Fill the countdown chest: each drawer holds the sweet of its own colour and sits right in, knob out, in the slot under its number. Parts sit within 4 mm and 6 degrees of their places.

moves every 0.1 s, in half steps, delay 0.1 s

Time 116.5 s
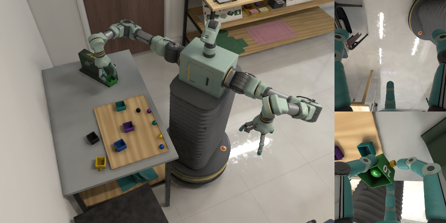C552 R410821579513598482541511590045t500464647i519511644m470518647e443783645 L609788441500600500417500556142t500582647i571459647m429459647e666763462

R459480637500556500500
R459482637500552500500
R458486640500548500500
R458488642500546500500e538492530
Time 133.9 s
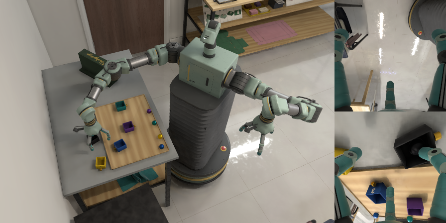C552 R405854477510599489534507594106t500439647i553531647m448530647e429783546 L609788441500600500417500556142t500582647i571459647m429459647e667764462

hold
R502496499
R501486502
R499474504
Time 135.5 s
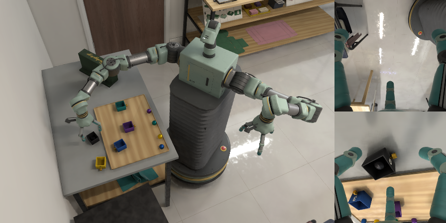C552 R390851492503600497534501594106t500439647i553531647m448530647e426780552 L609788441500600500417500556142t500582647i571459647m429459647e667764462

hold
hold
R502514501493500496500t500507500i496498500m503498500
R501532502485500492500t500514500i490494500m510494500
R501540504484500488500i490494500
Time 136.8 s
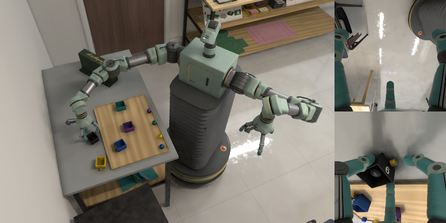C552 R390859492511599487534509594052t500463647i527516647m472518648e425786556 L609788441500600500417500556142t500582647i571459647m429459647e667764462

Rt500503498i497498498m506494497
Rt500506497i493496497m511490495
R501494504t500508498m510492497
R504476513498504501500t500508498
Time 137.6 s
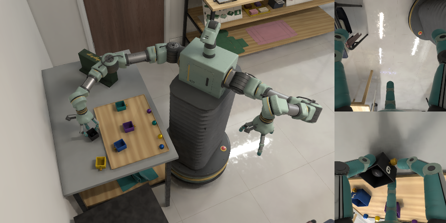C552 R392851499510599486540509591045t500463646i520511644m475519647e421780571 L609788441500600500417500556142t500582647i571459647m429459647e667764462

R525438636499534498500
R526442638499536496500e510476654
R527442636499534496500
R527442636499534496500m505489497
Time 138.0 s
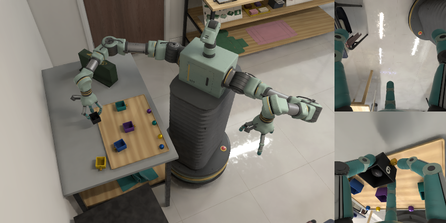C552 R396840523507598483559510580045t500463646i520511644m474518646e422775600 L609788441500600500417500556142t500582647i571459647m429459647e666764462

R527442636499534498500
R525442636499536498500
R525442636499536498500
R525442636499536498500
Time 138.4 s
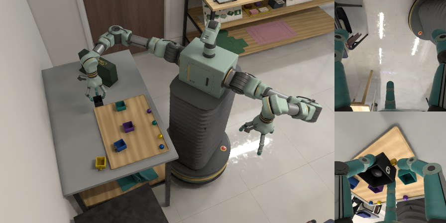C552 R400830547503598480575511565045t500463646i520511644m474518646e430780625 L609788441500600500417500556142t500582647i571459647m429459647e666764462

R525442636499534498500
R526446638499534498500
R529454640501534498500
R528466644501532498500
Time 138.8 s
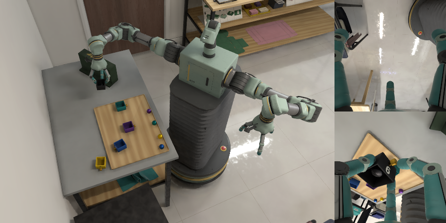C552 R404820572499598479587511547045t500463646i520511644m474518646e441788642 L609788441500600500417500556142t500582647i571459647m429459647e666764462

R528476646501530498500
R529484648499530498500m505489497
R529492648500530500500e598502579
R529496648500528500500e601492573
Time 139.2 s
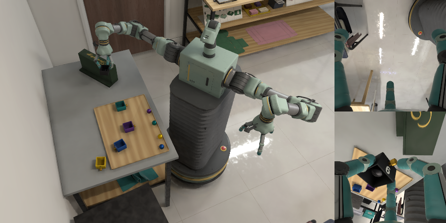C552 R409817598496598478595511529045t500463646i520511644m473517647e457793657 L609788441500600500417500556142t500582647i571459647m429459647e666763462

R529496648500528500500
R528500646500528500500
R527510642500530500500
R523540622500528500500e582524532
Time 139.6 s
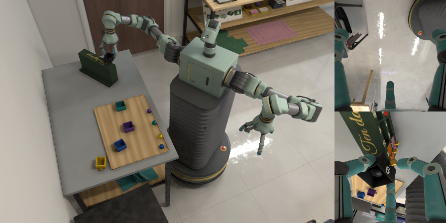C552 R414817625492597479599511512045t500463646i520511644m473517647e475791668 L609788441500600500417500556142t500582647i571459647m429459647e666763462

R519572599500528500500e570552519
R511608559500524500500e551580504
R504628528500520500500e540592493
R494630495500516500500
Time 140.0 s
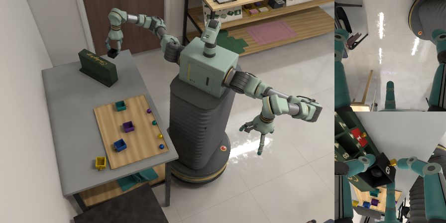C552 R416832641489597480599511495045t500463646i520511644m473517647e486803670 L609788441500600500417500556142t500582647i571459647m429459647e666763462

R485614477500514500500e505566482
R477574465e489538484
R476536461501504502500
R481510472
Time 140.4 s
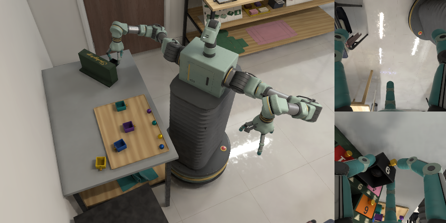C552 R413850637487597481599510487046t500463646i520511644m473517647e485812667 L609788441500600500417500556142t500582647i571459647m429459647e666763462

R492500486
hold
hold
hold
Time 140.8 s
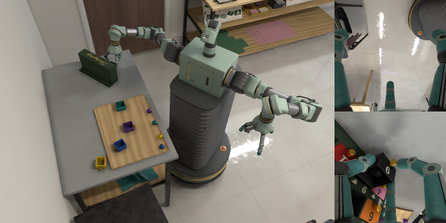C552 R412851634487597481599511487046t500463646i520511644m473517647e483813666 L609788441500600500417500556142t500582647i571459647m429459647e666763462

hold
hold
R502498499
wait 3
R499498498503502497500
R496496495505502496500
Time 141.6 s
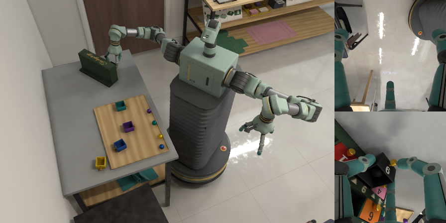C552 R412851634487597482599511487046t500463646i520511644m473517647e483813666 L609788441500600500417500556142t500582647i571459647m429459647e666763462

R493496492
R493496490501500498500
R493498490
R493498490500500500500
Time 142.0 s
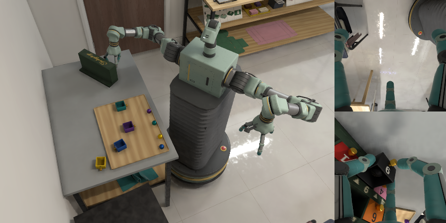C552 R410851632489598484599509487046t500463646i520511644m473517647e480811666 L609788441500600500417500556142t500582647i571459647m429459647e666763462

R495498491497500503500
R496498493493500506500
R496500493486500510500
R496502493481500514500
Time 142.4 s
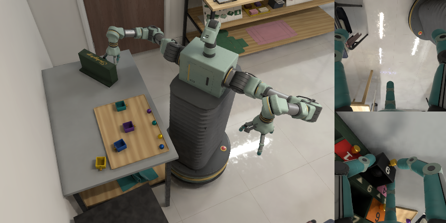C552 R409851630486597480598512486045t500463646i520511644m473517647e480813665 L609788441500600500417500556142t500582647i571459647m429459647e666763462

R496504495478500517500e530554487
R498502494478500517500
R498502494482500516500
R498500494487500512500
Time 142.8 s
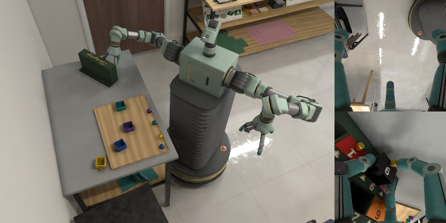C552 R408852628477592468597519484045t500463646i520511644m473517647e486822663 L609788441500600500417500556142t500582647i571459647m429459647e666763462

R497498497492500507500
hold
R500496500
hold
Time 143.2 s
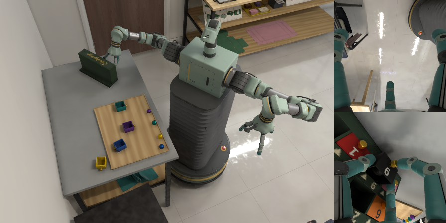C552 R407852628474590465596521484045t500463646i520511644m473517647e486824662 L609788441500600500417500556142t500582647i571459647m429459647e666763462

hold
Rt500504499m503495499
R502498501t500501500m501500500
Rt500498500i501501500m499501500
R503498503t500497500i503502500m498501500
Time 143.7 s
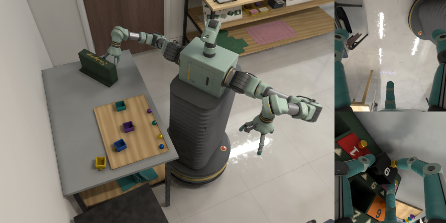C552 R407852628474590465596521484046t500462647i520511644m472518647e486824662 L609788441500600500417500556142t500582647i571459647m429459647e666763462

R504498507500498500500t500496500i504502500m496501500
R505498511502494499500t500494500i511506502m492503500
R510496520505490496500t500497500i513507502
R514496527507486496500t500501500i511507502m495501500
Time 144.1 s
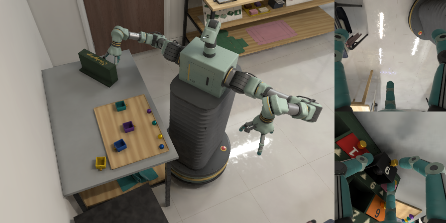C552 R408852629475590465597521486060t500456647i527515645m467520647e487823663 L609788441500600500417500556142t500582647i571459647m429459647e666763462

R518496532507484496500t500502500i507504501
R520496532508482498500
R523496522506480498500
R528498511502480499500e513490509
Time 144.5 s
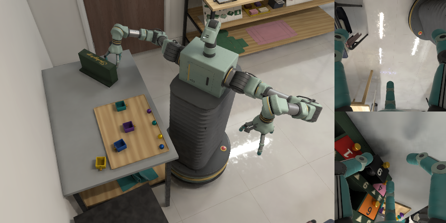C552 R411852634481592467598519497067t500458647i535520646m464521647e489817666 L609788441500600500417500556142t500582647i571459647m429459647e666763462

R528498496500484500500
R525498486500490500500
R512498478
R499498475
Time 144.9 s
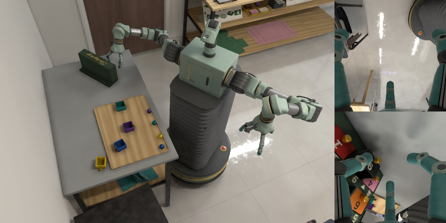C552 R416852633484593466598519506067t500458647i536520646m464521647e491817667 L609788441500600500417500556142t500582647i571459647m429459647e666763462

R486498473
R479498471
R479498473
R483498476e476508488
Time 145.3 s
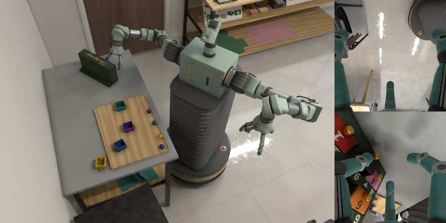C552 R413852628484593466598519506067t500458647i536520646m464521647e487818665 L609788441500600500417500556142t500582647i571459647m429459647e666763462

R488498481
R492498486
hold
hold
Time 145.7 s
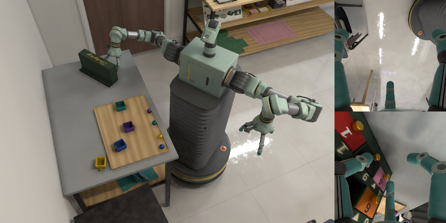C552 R411852624484593466598519506067t500458646i536520646m464521647e484819664 L609788441500600500417500556142t500582647i571459647m429459647e666763462

hold
R513482521t500491500i507504500m494504500
R524462539t500489500
R524422541504500499500t500492500e514448525
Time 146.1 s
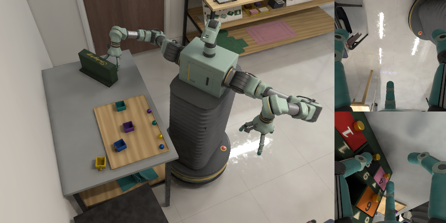C552 R412849627484593466598519506078t500452647i540523646m460523647e486817666 L609788441500600500417500556142t500582647i571459647m429459647e666763462

R518386526505498496500t500499500e490426524
R512364499507498496500e468412518
R512368469507498496500e459414510
R515402431507498496500e451444496
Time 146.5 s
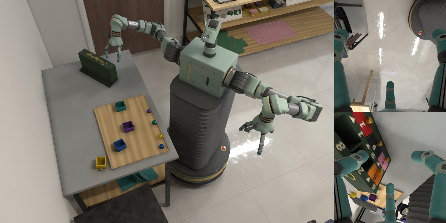C552 R415828629486594469598517508082t500450647i542524646m458524647e482803669 L609788441500600500417500556142t500582647i571459647m429459647e666763462

R518440399507498496500m499500500
R525474374507498496500
R530492362507498496500
R535504356507498496500e411506451
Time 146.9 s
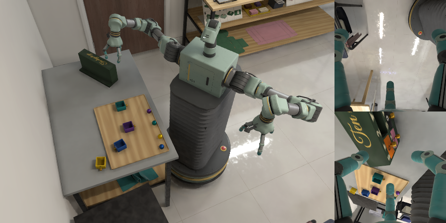C552 R419821611488596474598515509082t500450647i542524646m457524647e474799666 L609788441500600500417500556142t500582647i571459647m429459647e666763462

R537510356507498496500e403504441
R537516358507496496500e401496433
R539520357507496496500e398480424
R542524358507498496500e397464413
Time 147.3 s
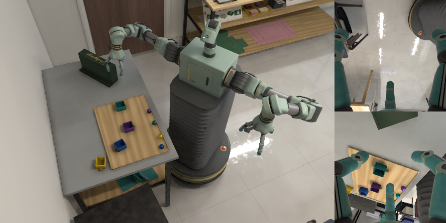C552 R425823585491597479599512512082t500450647i542524646m457524647e457799656 L609788441500600500417500556142t500582647i571459647m429459647e666763462

R546524359507498496500
R551522362507498496500
R558522364505498496500
R562524365505498496500
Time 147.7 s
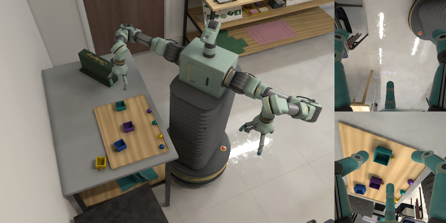C552 R435828556493599485599509514082t500450647i542524646m457524647e434784634 L609788441500600500417500556142t500582647i571459647m429459647e666763462

R567524368505498496500e430398341
R572524368505498496500e443406327
R577524371505498494500e460430314
R584524373507498494500e475452307
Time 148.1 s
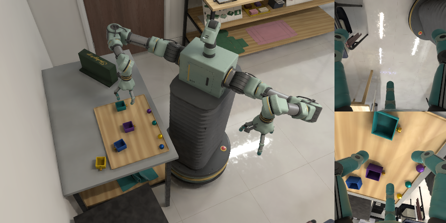C552 R447833533495599490599507515082t500450647i542524646m457524647e424767603 L609788441500600500417500556142t500582647i571459647m429459647e666763462

R587526377507498494500e491472307
R592526379507498496500
R593526383507498496500
R595528384507498494500
